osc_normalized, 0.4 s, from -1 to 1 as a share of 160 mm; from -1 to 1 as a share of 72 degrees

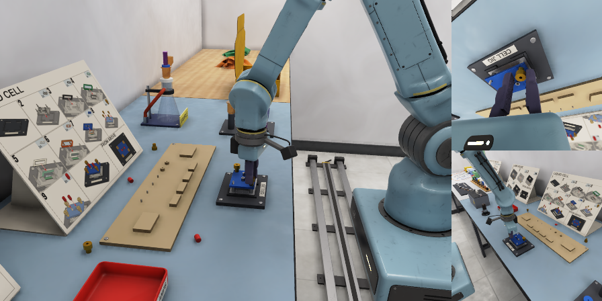R 433 1 59, 0 1 -100, 24 97 1, 21. Base. Camera 382 765 459, 13 -91 -40, -99 -14 1

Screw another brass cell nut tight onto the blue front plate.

[-0.047, -0.009, 0.000, 0.000, 0.000, 0.680, 0.43, 0.000, 0.000, 0.000]
